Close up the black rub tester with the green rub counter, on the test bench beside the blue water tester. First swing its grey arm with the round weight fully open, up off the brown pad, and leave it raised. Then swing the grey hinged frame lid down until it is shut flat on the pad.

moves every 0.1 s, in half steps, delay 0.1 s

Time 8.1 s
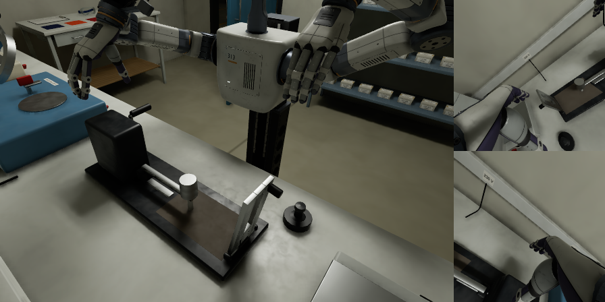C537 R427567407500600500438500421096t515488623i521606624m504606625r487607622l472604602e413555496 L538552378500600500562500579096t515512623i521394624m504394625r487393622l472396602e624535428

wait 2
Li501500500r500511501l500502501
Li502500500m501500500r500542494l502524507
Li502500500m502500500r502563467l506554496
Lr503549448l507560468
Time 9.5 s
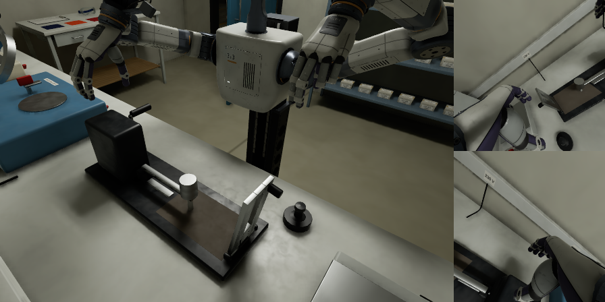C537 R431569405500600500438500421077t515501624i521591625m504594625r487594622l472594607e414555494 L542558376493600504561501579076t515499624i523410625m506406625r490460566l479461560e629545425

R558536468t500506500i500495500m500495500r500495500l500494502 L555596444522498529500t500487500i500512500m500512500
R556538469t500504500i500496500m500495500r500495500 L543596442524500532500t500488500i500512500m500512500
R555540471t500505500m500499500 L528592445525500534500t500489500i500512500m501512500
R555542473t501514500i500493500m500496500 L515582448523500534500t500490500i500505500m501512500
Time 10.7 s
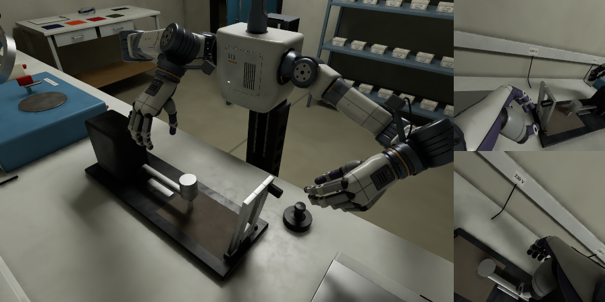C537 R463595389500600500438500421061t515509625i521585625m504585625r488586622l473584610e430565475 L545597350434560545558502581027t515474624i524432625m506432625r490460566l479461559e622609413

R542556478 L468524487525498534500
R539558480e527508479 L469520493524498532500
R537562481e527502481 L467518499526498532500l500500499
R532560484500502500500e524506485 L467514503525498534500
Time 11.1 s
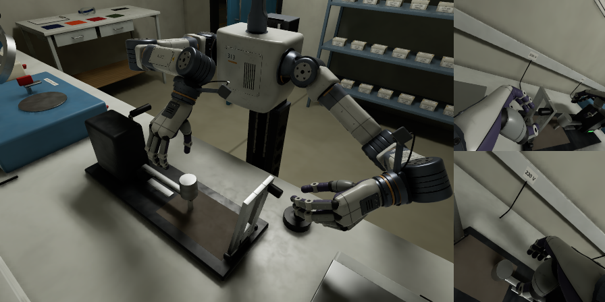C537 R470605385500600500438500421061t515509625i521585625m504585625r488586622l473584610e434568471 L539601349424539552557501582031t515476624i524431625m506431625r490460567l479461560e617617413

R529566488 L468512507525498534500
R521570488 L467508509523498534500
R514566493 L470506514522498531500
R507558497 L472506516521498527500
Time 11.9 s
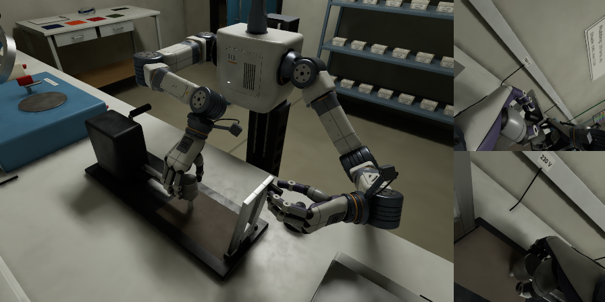C537 R475627382500600500438500422061t515509625i521585625m504585625r488586622l473584610e438579467 L527601353417494555555500583031t515476624i524431625m506431625r490460567l478461559e606637419

L498500502
L500500500500500500500
hold
Rt500505500i500495500m500495500r500495500l499501499 L500500500t500496500i500504500m500504500
Rl499501499 L499500504
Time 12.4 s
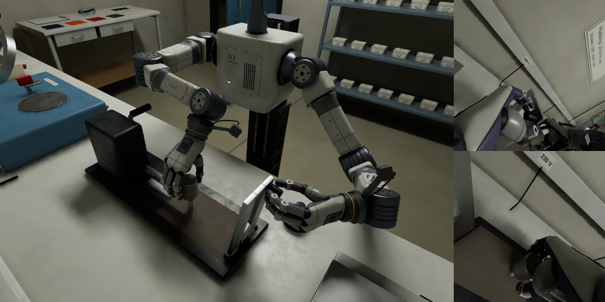C537 R476627382500600500438500422061t515509625i521585625m504585625r488586622l473584611e438579467 L527601354417494555555500584031t515476624i524431625m506431625r490460567l478461559e606637420

Ri500495500m500495500r500495500l499502499 L498498508t500496500i500505500m500504500
Rt500504500i500495500m500495500r500495500l499503498 Lt500496500i500505500m500504500
Rt500504500i500495500m500495500r500495500l499504498 Li500505500m500504500
Rt500504500i500495500m500495500r500495500l499504498 Lt500497500i500505500m500505500
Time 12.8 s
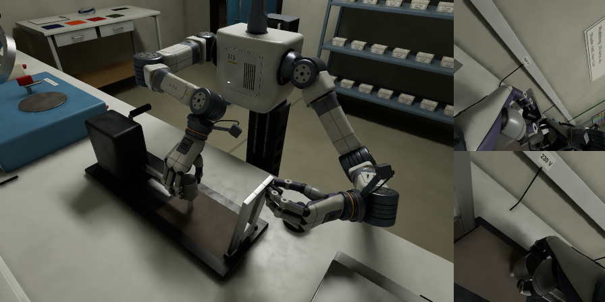C537 R476627382500600500438500422048t515515625i521578625m504578625r488579622l473582611e438579467 L527601355417494555555500584019t515471624i524437625m506436625r490460567l478461559e606637420

Rt500504500i500495500m500495500r500495500l499508498 L500500502t500497500i500505500m500499500
Rt500499500i500498500m500495500r500495500 Lt500497500i500501500
Rt500501500i500499500m500499500r500494500 Lt500496500
Rt501518497i500492499m500496499 Lt500501500i500502499m500501500
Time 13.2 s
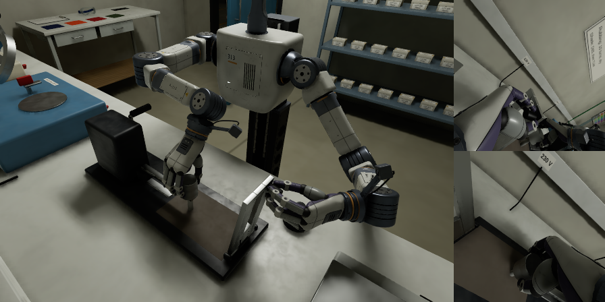C537 R475627382500600500438500422044t515515625i521575626m504573626r488573622l472588610e438579467 L527601354416494555555500584016t515468624i524439626m507436625r490460567l478461559e606637420

Rt502533491i499484496m500492497l500499500 Lt501486495i498511497m499508497r500500498l501500499
Rt504541486i499478494m500489496 Lt503472488i497518494m499515494r500500497l501500497
Rt503539486m500488496l500498500 Lt504464482i496522491m499519491
Rt503540486i500476494m501486496r500498500l500498501 Lt504465482r500500497l501500497
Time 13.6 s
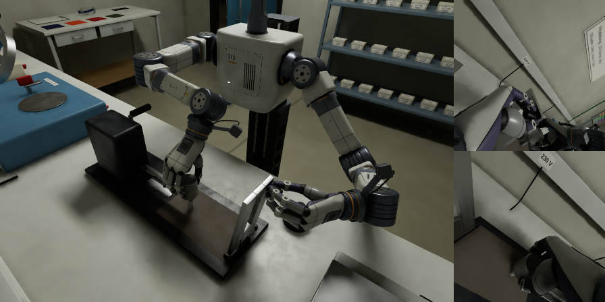C537 R476627382500600500438500422040t516519624i521574625m504573625r488569622l472588609e438579467 L527601355416494555555500584010t516465623i524441626m506438625r490460564l479461557e606637420

Ri499476493l500498501 Lt504465482m499518491r500500497
Ri499476493 Li494515493m499520490r500500497l501499498
Rl500501500 Lr500500497l500500498
Lr500500497l500500498
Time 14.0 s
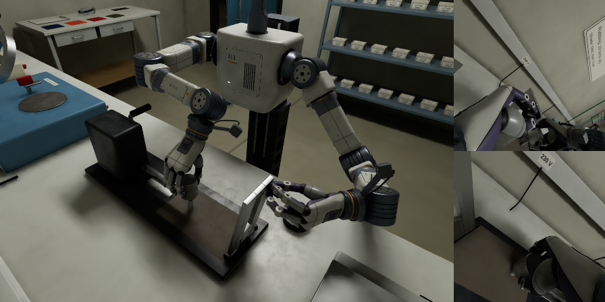C537 R476627382500600500438500422039t516519624i521574626m504573626r488567622l472586610e438579467 L527601355417494555555500584006t515463623i526446624m504438625r491460561l480461555e607637420

hold
Lr499499498l500499498
R498490502497500495500
R495474505490498490500
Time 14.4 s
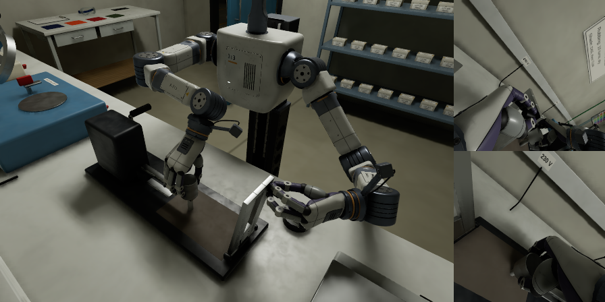C537 R476627383501600500438500422039t516519624i521574626m504574626r488567622l472587610e438579467 L527601355417494555555500584007t514463623i524446624m504437625r490459558l479460552e606637420

R489452512484498480500 Lr500499498l500499499
R482434517479500473500
R475430521476500468500
R473432523474500468500e430500556 Lt506466482i496515493r500498499l500499500
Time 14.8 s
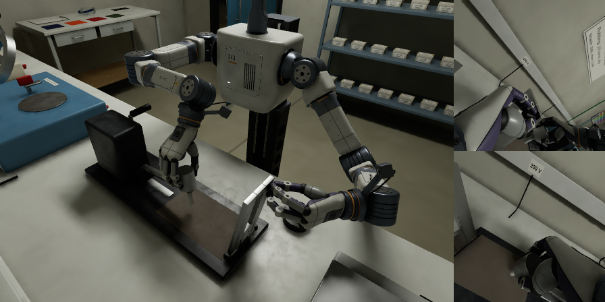C537 R474618384514598489438500422039t516520624i521574626m504574626r488567622l472587610e430579472 L527601355417494555555500584007t514463623i524446624m504437625r490458556l478459551e607637420

R467432528474500468500
R463434529475500466500
R460440532475500466500
R458444534473500465500
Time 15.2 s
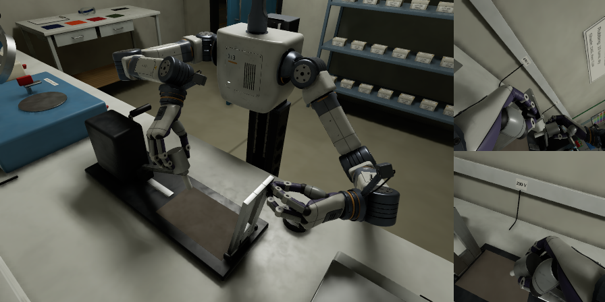C537 R469606388535590473438500422039t516520624i521574626m504574626r488567622l472587610e417581483 L527601355417494555555500584007t514463623i525446624m504437625r490457556l478458551e607637420

R458450534476500470500
R460458532477498473500
R467468528482498478500
R475476521487500483500 Li495516492m501521489
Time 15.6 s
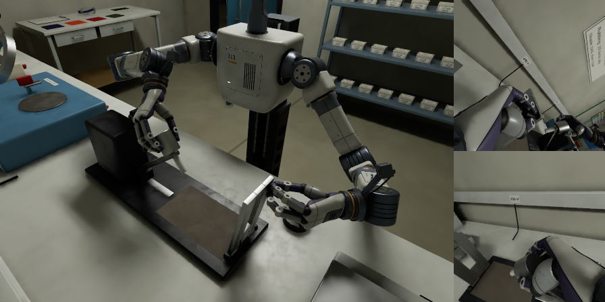C537 R462597394551576459438500422039t516520624i521574626m504574626r488567622l472587610e407587496 L527601355417494555555500584007t514463623i525446624m504437625r490457556l478458551e607637420

R485488511494500490500
hold
Li498516493m506521489
hold
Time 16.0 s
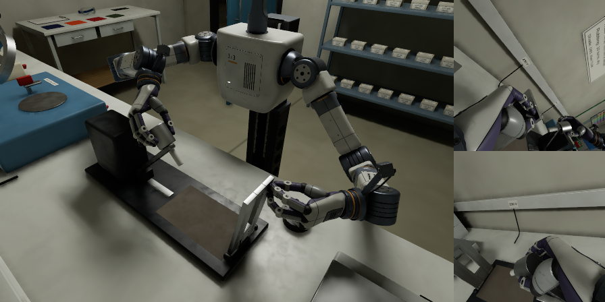C537 R460595396555571456438500422039t516520624i521575626m504574626r488567622l472587610e405590502 L527600355416493555555501584006t513463623i522445624m499439624r490457556l478458551e606637420

hold
R498496502t501528492i499482496m501489497 L484504509496500491500
R495494503t500508498i500495499m500497499 L471498520489500483500i498516492m506521488
Rt500499500i500501500m500501500r500501500 L452494534481500473500e524470491
R493492505t500497500i500503500m500503500r500504500l500503499 L439494546478500469500e530460486
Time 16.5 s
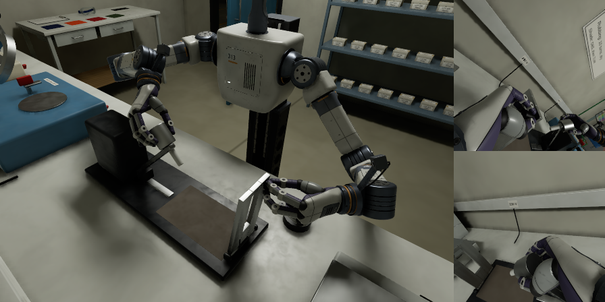C537 R459594396555571456438500422042t516519624i521576626m504576626r488567622l472587610e404590502 L523599358416504555555501584006t514463623i523446624m502439625r490457556l478458551e609635419

R490490506t500494500i500505500m500505500r500507500l500506498 L432496551475500464500t504466482m503520488
R488490508t500482499i500518499m500514499r500516501l500513494 L432502551473500463500
R481482512500500498500t500486500i500514500r500514500 L434510549473500465500
R473470519t500492500i500506500m500508499r500514499l500507497 L436516548473500465500
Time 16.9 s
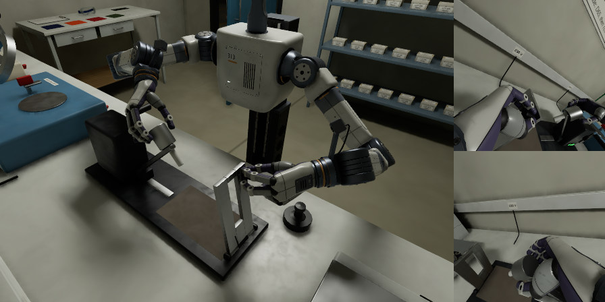C537 R458592397555571456438500422065t516507624i521588626m504586626r488579623l473595607e404589503 L511599367420530552555503583006t514463623i523446624m502439624r490457556l478458551e613627416

R456446531t499500500m500501500l499502499e482470537 L437524546473500465500
R444428543l499498501e477460548 L437530544473500465500
R441426544l500495502 L442536543473498465500
R449440538l500495502 L444542541473498465500
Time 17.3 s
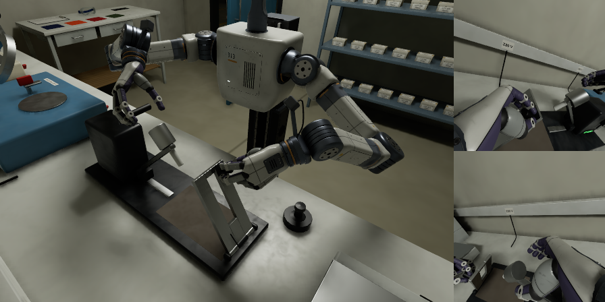C537 R447579406556570456438500422071t515504624i521590626m504589626r488590621l472596607e399582512 L498605378432559543557505582006t514463623i524446624m502438624r490457556l478458551e611618409

R462452524l500496502 L449546536473498465500t504467483i496517492m503522489
R476466517l500497501 L452552533473500465500
R488482508 L457556529473500465500t504467483m502521489
L464566525473498463500i501515493
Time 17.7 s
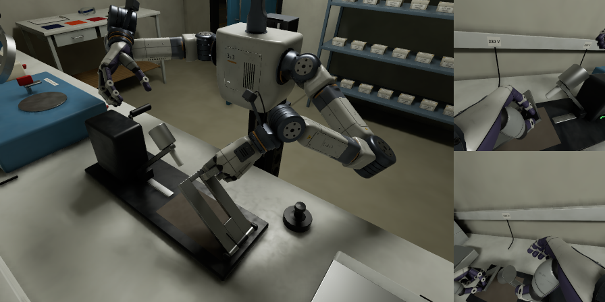C537 R440571411556570456438500422071t515504624i521590626m504589626r488590621l472591608e398579517 L487615386448580530559507581007t510463623i518446624m509437625r490457556l478458551e600618403

L471568518473498465500t509466483i502514494m496519491
Rl500501500 L476570515473498465500
R505500497 L479570512473498465500
Rl500499500 L482574506471496465500t508465481i499506498m495526486
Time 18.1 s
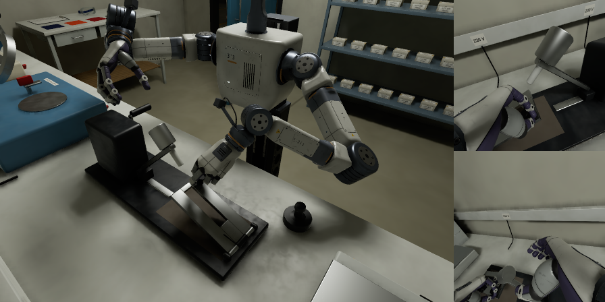C537 R441571411556570456438500422071t515504624i521590626m504589626r488590621l472592608e398580516 L481629392468594515561508579002t512461623i522454621m509435626r490457556l478458551e588622400

Rl500499500 L487576501471496465500t508466482i499505499m496528485
L492570498472496467500
Rl500499501 L500534492480496479500t507465481i497511494m496526488
L510516490
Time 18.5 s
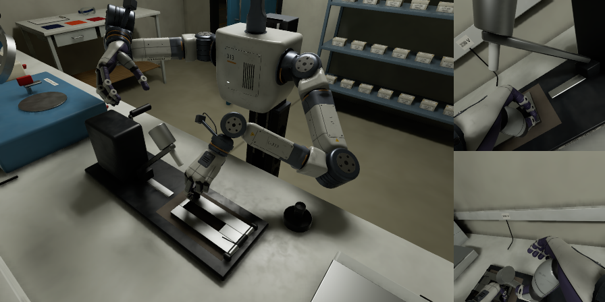C537 R440572410556570456438500422071t515504624i521590626m504589626r488590621l472591608e398580517 L478641393486599499562509578000t517460623i522452623m507437625r490457556l478458551e579625400

Rl501500500
Rl500501500
hold
hold
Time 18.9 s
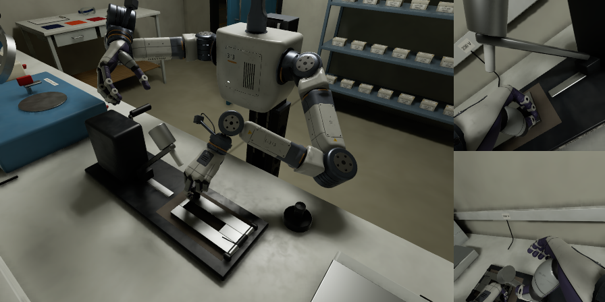C537 R441572411556570456438500422071t515504624i521590626m504589626r488590621l473591609e398580517 L478641393488599497562510578000t517459623i525453623m507437626r490457556l478458551e577625400

hold
R504500491
R505502489
hold
R504502493
